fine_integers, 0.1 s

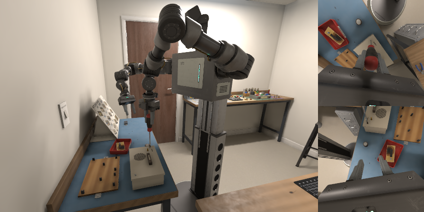R 423 -250 214, -4 57 -82, 100 7 0, 44. L 412 -4 230, 1 1 -100, -34 94 0, 29. Base. Camera 762 638 518, -52 -81 -27, -84 54 0
42295,-24981,21363,-18043,-19341,-5616,4431,41236,-419,22952,-5463,30831,63,2881,0,0,0

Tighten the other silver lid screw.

42370,-24953,21327,-18044,-19337,-5606,4431,41172,-383,23038,-6147,30762,-33,107,-2,-3,3
